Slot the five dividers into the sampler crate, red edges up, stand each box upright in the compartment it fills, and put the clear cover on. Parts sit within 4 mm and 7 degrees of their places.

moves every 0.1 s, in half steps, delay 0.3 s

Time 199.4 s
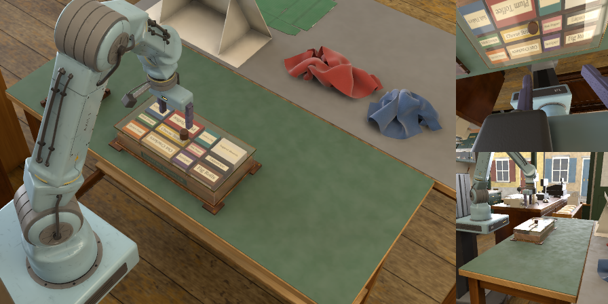C550 R470755490501600500579500438072e451650431

hold
hold
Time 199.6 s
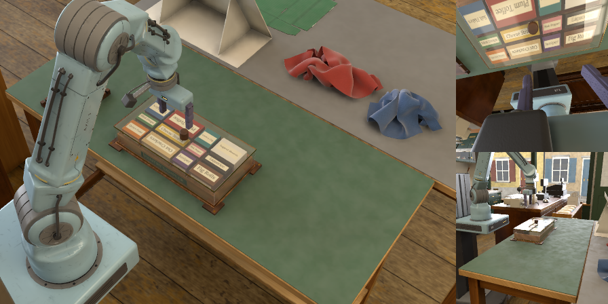C550 R470755490501600500579500438072e451650431

done
